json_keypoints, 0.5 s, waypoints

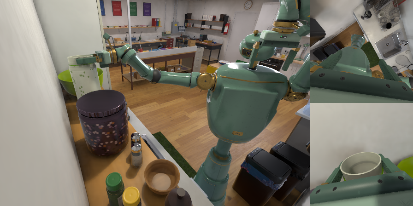R 385 -806 267, 63 -78 -3, -78 -62 -13, 95. L 280 -52 278, 0 0 -100, 0 -100 0, 110. Camera 944 -354 449, -84 -18 -52, -22 97 2
{"right": {"points": [310.0, -712.7, 270.4, 429.9, -770.5, 274.2, 340.4, -841.9, 259.7]}, "left": {"points": [280.5, -51.8, 397.9, 280.6, -117.0, 278.1, 280.3, 13.0, 277.8]}}

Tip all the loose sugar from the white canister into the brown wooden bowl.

{"right": {"points": [262.1, -616.9, 282.1, 388.0, -649.8, 298.1, 327.8, -728.6, 262.0]}, "left": {"points": [280.8, -51.7, 397.9, 281.0, -117.0, 278.1, 280.7, 13.0, 277.7]}}
